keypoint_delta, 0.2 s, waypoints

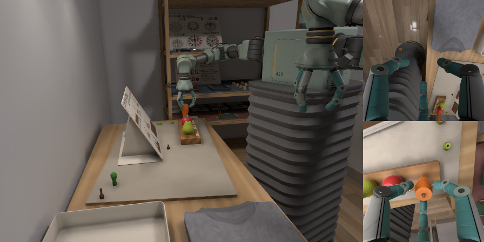R 10 358 1419, 0 100 0, 60 0 80, 47, tips 0 -32 146, 27 16 146, -27 16 146. L 328 165 633, 0 100 0, -77 0 -64, 66, tips 0 41 146, 36 -21 146, -35 -20 146. Base. Camera 1306, -1 30 95, 100 3 0

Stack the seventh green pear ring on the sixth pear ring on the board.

R500477500502501504497501497t500501500i500500500m500500500 L500500500497500497504500503t500500500i500500500m500500500 B500500500
